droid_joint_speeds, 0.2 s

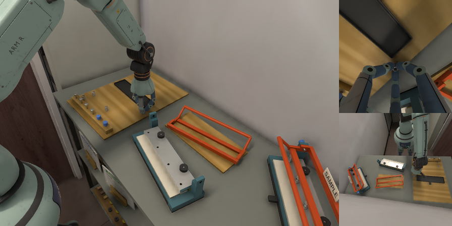R joints -14 41 98 -2 36 92, 497 130 32, 0 0 -100, 25 -97 0, 8, tips 0 -12 146, 10 5 146, -11 6 146. Torso joints 304. Base. Camera 97 -504 614, 50 59 -63, 77 -63 3

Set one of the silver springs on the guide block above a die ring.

[0.00, -0.07, 0.03, 0.00, 0.04, -0.01, 1.00, 0.000, 0.000, 0.000, 0.000, 0.000, 0.000, 0.000, 0.000, 0.000, 0.000, 0.000, 0.000, 0.00]
